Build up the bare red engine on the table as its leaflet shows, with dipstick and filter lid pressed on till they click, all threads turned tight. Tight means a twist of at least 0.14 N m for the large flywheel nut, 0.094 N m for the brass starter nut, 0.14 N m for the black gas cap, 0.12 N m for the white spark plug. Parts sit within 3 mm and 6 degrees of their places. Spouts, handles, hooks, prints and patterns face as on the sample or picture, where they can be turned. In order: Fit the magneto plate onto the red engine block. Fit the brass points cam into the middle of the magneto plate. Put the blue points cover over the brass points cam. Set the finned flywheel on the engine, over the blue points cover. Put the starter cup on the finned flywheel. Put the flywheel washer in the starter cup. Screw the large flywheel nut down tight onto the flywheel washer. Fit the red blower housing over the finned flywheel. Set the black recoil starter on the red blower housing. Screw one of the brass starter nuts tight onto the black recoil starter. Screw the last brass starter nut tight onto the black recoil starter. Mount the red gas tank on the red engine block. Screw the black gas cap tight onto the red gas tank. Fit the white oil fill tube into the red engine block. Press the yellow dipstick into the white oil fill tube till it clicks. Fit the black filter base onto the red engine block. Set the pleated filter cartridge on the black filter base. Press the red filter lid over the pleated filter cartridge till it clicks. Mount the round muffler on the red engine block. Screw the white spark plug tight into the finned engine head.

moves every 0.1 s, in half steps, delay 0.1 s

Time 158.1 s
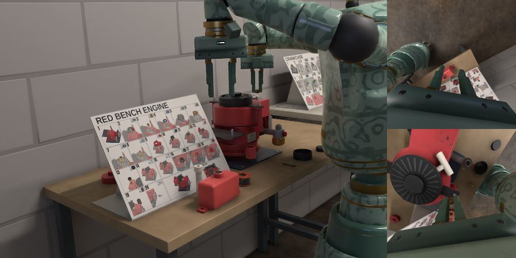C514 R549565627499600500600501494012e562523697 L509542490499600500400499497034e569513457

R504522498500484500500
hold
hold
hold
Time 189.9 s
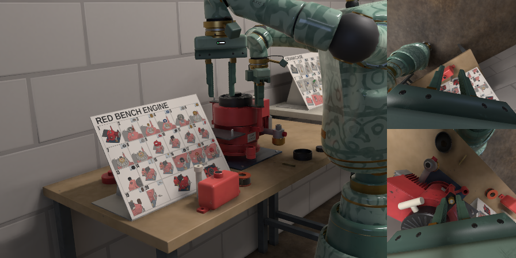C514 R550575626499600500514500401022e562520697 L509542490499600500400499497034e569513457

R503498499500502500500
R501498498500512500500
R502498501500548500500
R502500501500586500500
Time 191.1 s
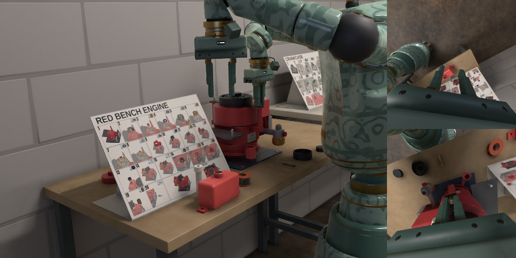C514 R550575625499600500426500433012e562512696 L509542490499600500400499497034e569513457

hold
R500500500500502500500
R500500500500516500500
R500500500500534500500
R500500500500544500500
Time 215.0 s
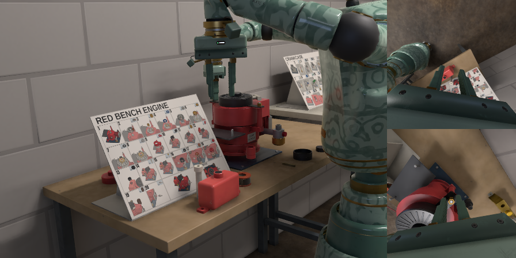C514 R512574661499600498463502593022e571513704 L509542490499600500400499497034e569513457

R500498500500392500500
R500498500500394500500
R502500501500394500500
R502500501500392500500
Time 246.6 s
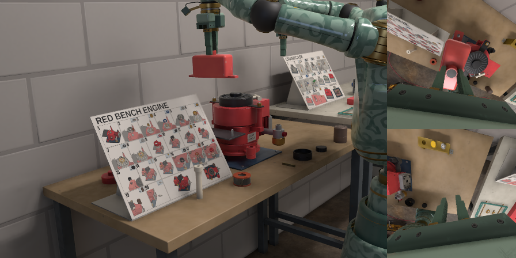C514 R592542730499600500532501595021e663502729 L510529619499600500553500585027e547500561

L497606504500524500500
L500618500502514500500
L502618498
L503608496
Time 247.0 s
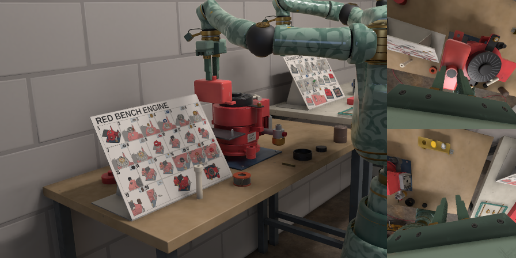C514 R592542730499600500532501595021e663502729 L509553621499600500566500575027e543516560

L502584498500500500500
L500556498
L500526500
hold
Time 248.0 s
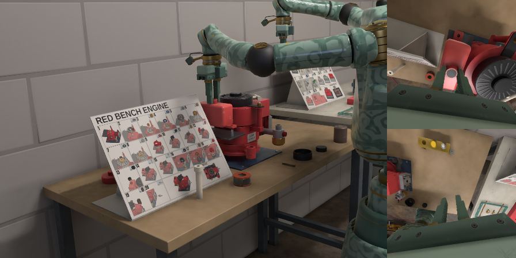C514 R592541729499600500532501595021e663502729 L509570620499600500566500575027e543530558

L500508498500502500500
L500510500
L502508500500500500500
L502510498
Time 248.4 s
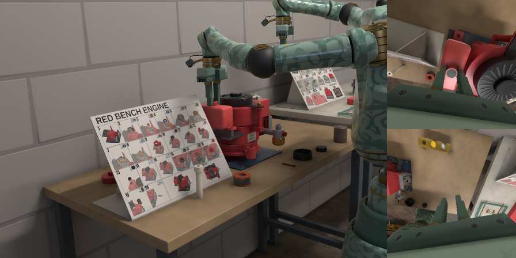C514 R592541729499600500532501595021e663502729 L509572620500600500566500575027e543531558

L500510498
L500510498
L502510498
L502508500
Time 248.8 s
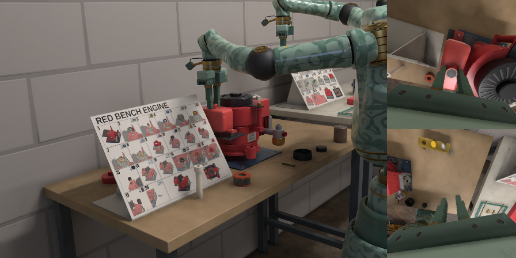C514 R592541729499600500532501595021e663502729 L509575620500600500566501575027e543533558

L500508500
L500508498
L502508498
L502508498
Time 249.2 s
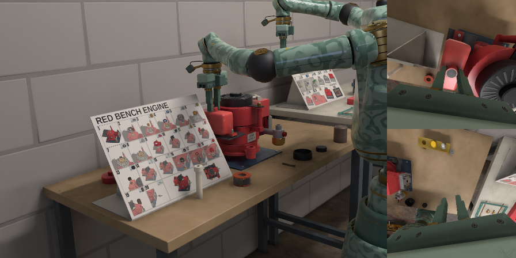C514 R592542730499600500532501595021e663502729 L509577620500600499566501575027e544534558

L500508500
L500508500
L500498500
hold
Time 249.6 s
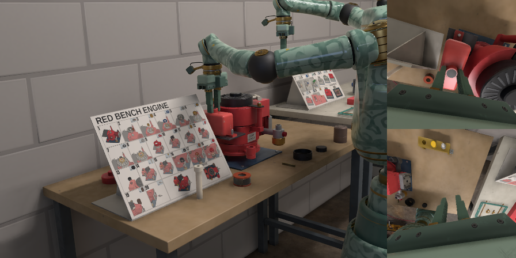C514 R592541729499600500532501595021e663502729 L509578620500600500566501575027e544535558

hold
L502498498
hold
hold
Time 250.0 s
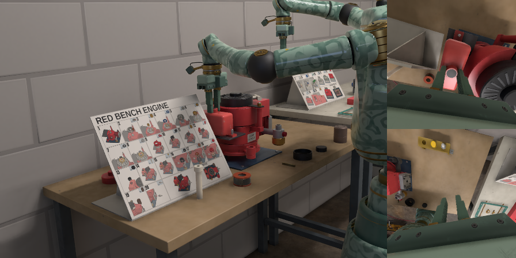C514 R592541729499600500532501595021e663502729 L509578620500600499566501575027e544535558

L500498498500500500510
L500498498500500500509
hold
L502500500
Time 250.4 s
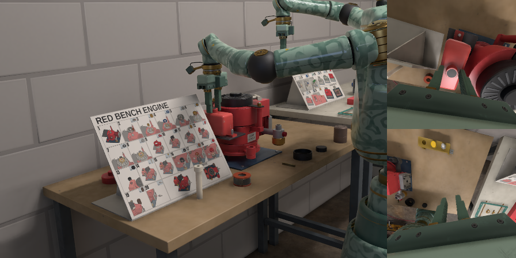C514 R592541729499600500532501595021e663502729 L509578620500600500566501575036e544535558

L502490500500498500500
L502466500500496500500
L502442500500490500500
L506424501500480500500
L520426504500472500504
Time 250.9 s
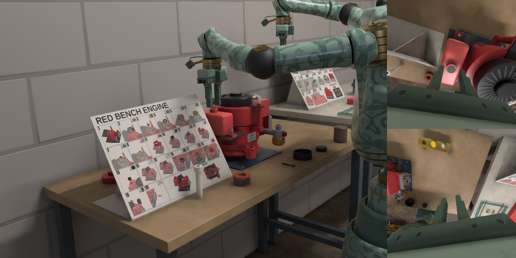C514 R592541729499600500532501595021e663502729 L509571620500600500563501578036e543531558

L543448510500472500500
L568472519500470500503
L595492526500464500500
L612502531500460498503
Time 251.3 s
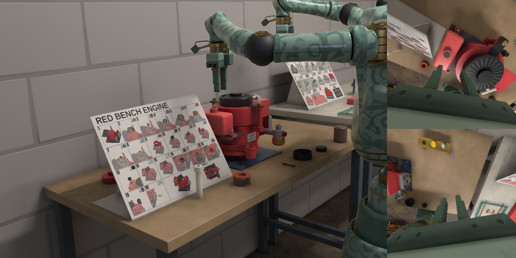C514 R592541729499600500532501595021e663502729 L518560623499600500545500589042e542522557

L620504533500458498500
L622506533500458498504
L622510535500458498500
L622516535500456498503
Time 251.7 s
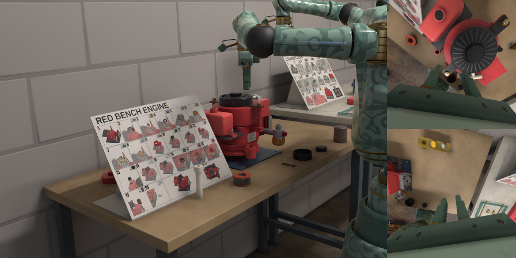C514 R592541729499600500532501595021e663502729 L543561630499600500516500599049e543516558

L620526533500456498500
L614540532500456498503
L604560530500458498500
L594576528500458498500
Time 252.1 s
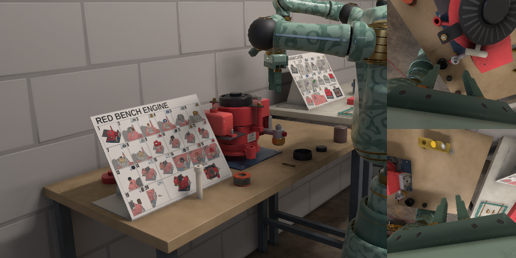C514 R592541729499600500532501595021e663502729 L568567637499600500483500598055e546513568

L589584525500458498500
L585588522500456500500
L585590522502456500500
L583588524502458498500e536554558
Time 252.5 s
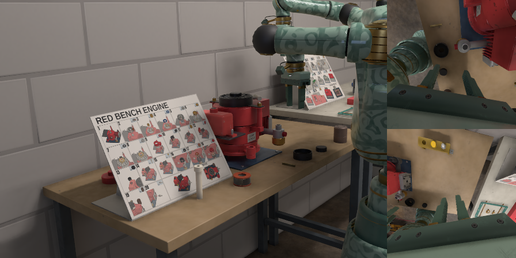C514 R592541729499600500532501595021e663502729 L587585642499600500452500588055e551519581

L583588524502458498500e542558557
L579586523502458500500
L570584519502462500500
L552576514500468498500
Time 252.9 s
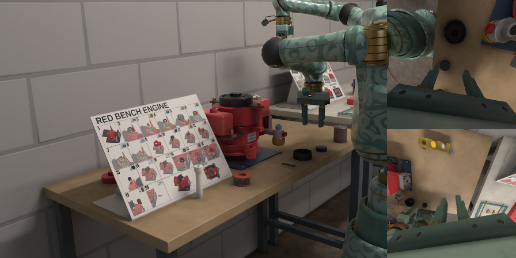C514 R592541730499600500532501595021e663502729 L604604648499600500427499568055e561529594

L529560509500476498500
L511540504502484500500
L502518500502492500500
hold
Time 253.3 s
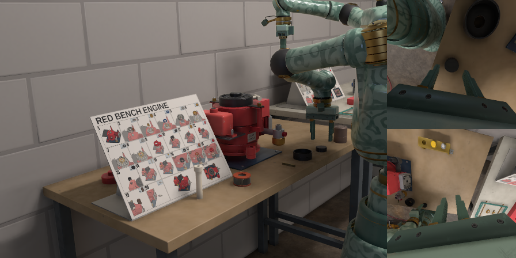C514 R592541730499600500532501595021e663502729 L612618650499600500415499553055e567538599

hold
hold
hold
L500522500e505530495
L500544500e510556490
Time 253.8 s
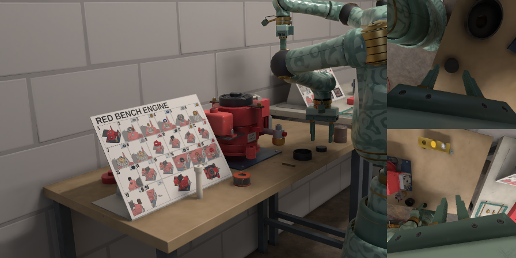C514 R592541730499600500532501595021e663502729 L612618650500600501415499552055e567538599

L500542498e510548490
L500530498500500502500e509528496
L500516498
L500504498500500500460
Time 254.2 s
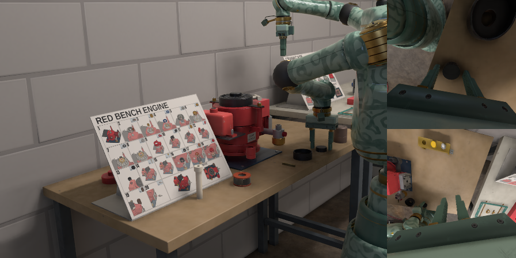C514 R592541730499600500532501595021e663502729 L611626650499600500415499552055e569548597

L500498500500500500460
L500498500500500500460
hold
hold
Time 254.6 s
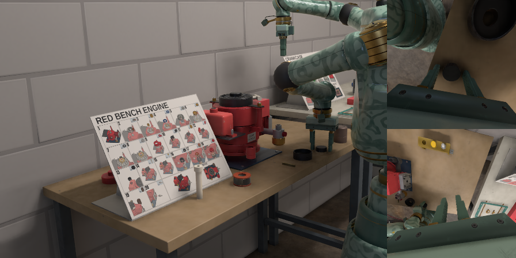C514 R592541729499600500532501595021e663502729 L611627650499600500415499552055e569548597

L500500498500500500460
L500498498500500500490
L500484500500496500490
L498464500500490500490
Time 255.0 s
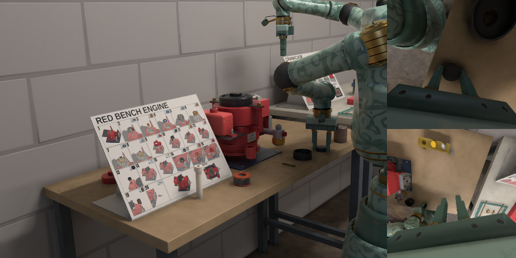C514 R592541730499600500532501595021e663502729 L611627650499600500415499552038e569548597

L483442495500474500500
L463422489500458500500
L440410483500444500500
L425406478498436500500
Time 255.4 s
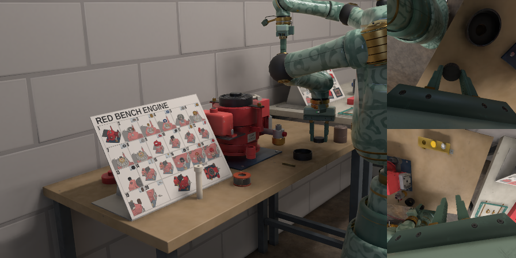C514 R592541730499600500532501595021e663502729 L607615649499600501406499535038e564539595

L419406477498434500500
L417404476500434500500
L415404474500432500500
L417404474498432500500
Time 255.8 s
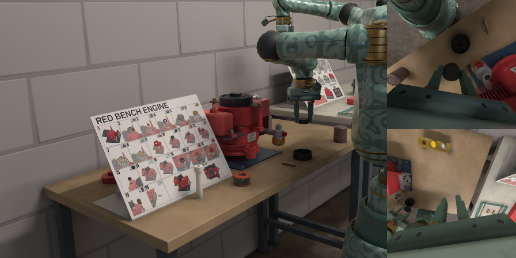C514 R592542730499600500532501595021e663502729 L590595644499600501401499487038e553521585

L417404476498432500500
L415406476498432500500
L406418472500432500500
L396436470500434500500
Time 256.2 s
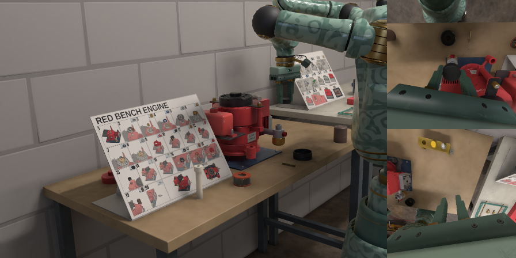C514 R592542730499600500532501595021e663502729 L572574638499600500420499440038e549503572

L388456469500434500500
L380470467500434500500
L378482465500434500500
L376492465500434502500
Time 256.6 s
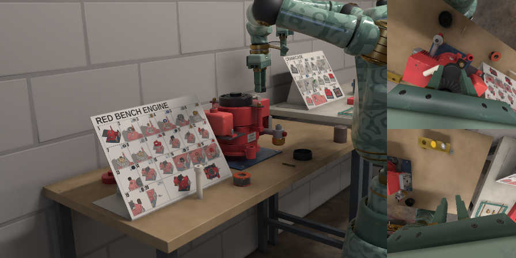C514 R592541729499600500532501595021e663502729 L548563632500600500459500409038e548495560

L378502465500434502500
L382512466500436502500
L396526470500442502500
L417536476500450502500
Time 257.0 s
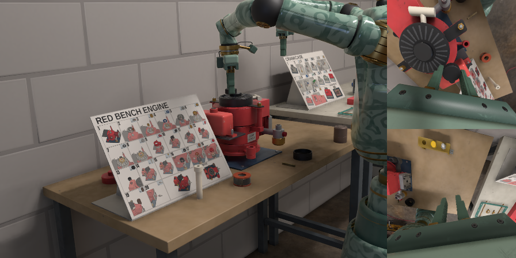C514 R592541729499600500532501595021e663502729 L522563624500600500508500400038e546497557

L450540487500462502500
L479538494500474502500
L496524499
L502508500500498500500
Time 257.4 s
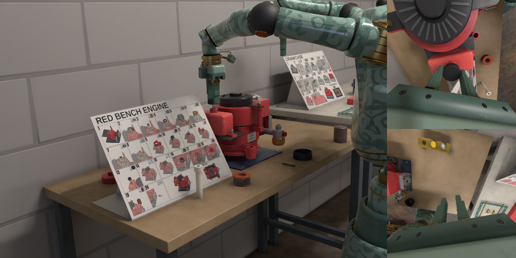C514 R592541729499600500532501595021e663502729 L509571620500600500537500407038e545503559

hold
hold
L502500500500500502500
L502502500499500506500
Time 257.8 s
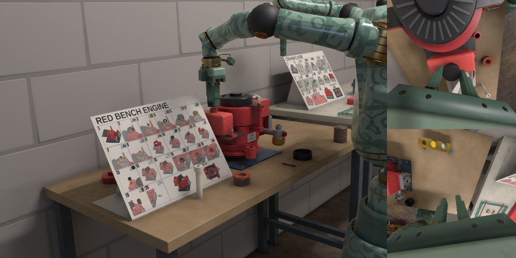C514 R592541729499600500532501595021e663502729 L509572620500600500538500408038e545504559

L500504500499500506500
L500508500
L502512498
L502512498
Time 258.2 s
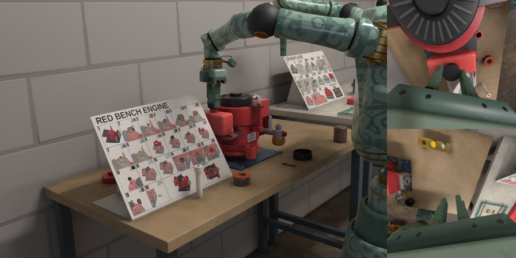C514 R592541729499600500532501595021e663502729 L509574621497600499538501408038e545504559

L500510498
L500510500
L500510500
L502512500
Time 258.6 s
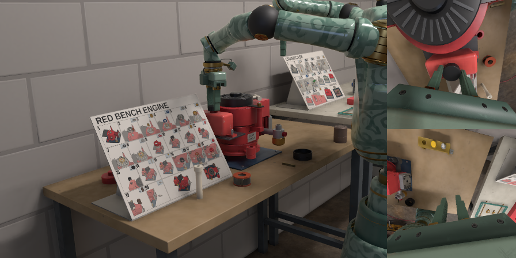C514 R592541729499600500532501595021e663502729 L509576620497600499538500408038e545505559

L502498500
hold
hold
hold
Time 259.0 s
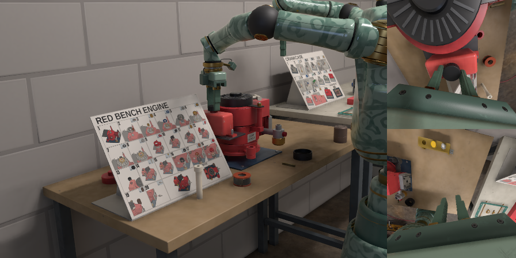C514 R592542730499600500532501595021e663502729 L509576621497600499538500408038e545505559

L500498498
hold
L500500500500526500500
L502500500498570500500
L502500498498600500500
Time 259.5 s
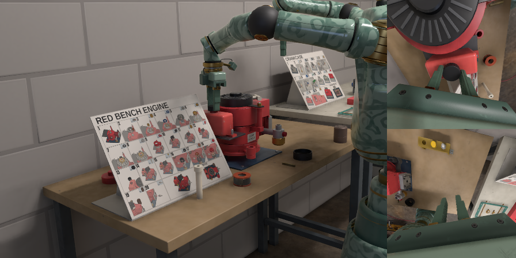C514 R592541730499600500532501595021e663502729 L509576620497600499531500405038e544506559

L500500498498610500500
L500500498496610499500
L502500498496612499500e496520499
L500500498496612499500
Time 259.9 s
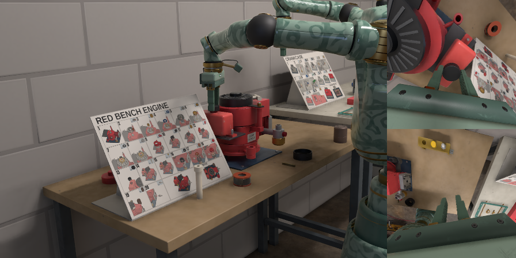C514 R592541729499600500532501595021e663502729 L509576621497600500455499411038e543511556

L500500498496610501500
L500500498494610501500
L498500498494612501500
L498500498496612501500
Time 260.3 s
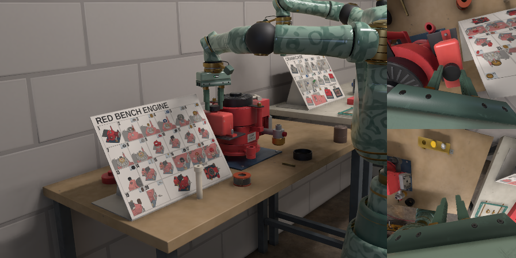C514 R592541730499600500532501595021e663502729 L510576621497600500404498473038e542516556

L499500496498612502500
L499500496498612502500
L500500498495610503500e500516502
L500500500495610503500
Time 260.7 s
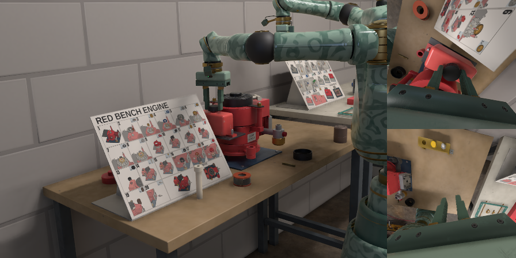C514 R592541730499600500532501595021e663502729 L509576620498600500416498554038e542522555

L500500500498612502500
L500500498498612500500
L500500498498610500500
L500500498498612502500
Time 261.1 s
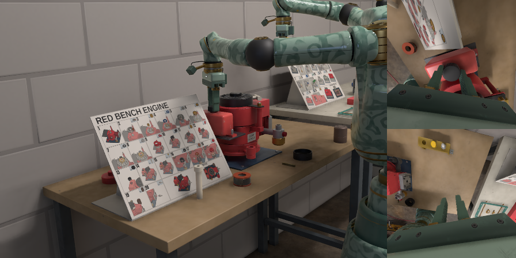C514 R592541730499600500532501595021e663502729 L509576620497600499484500599038e542526556

L500500498496612501500
L500500498496612501500
L500500498496610501500e503512505
L498500498496612501500
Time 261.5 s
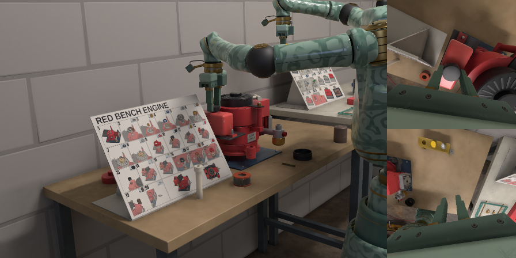C514 R592541730499600500532501595021e663502729 L509576621497600500562502578038e543531556

L498500498496612501500
L498500498496586501500
L498500498498542502500
hold
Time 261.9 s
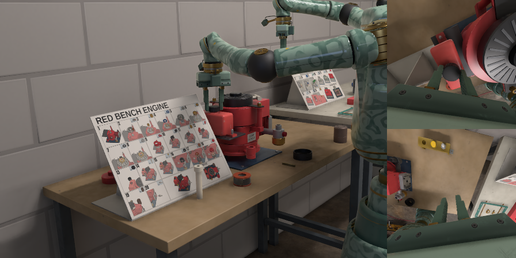C514 R592542730499600500532501595021e663502729 L509577621498600499599502513038e544535558

hold
L499500496499496504510
L499500496499488504508
L500500498500456502500
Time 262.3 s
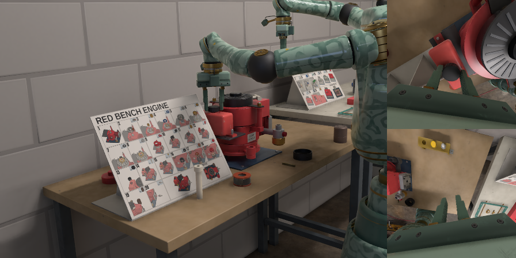C514 R592542730499600500532501595021e663502729 L509577620497600500600503509048e544535557

L502498502502420500500
L502498502502400500500
L502498500502396500500
L502498498502396500500
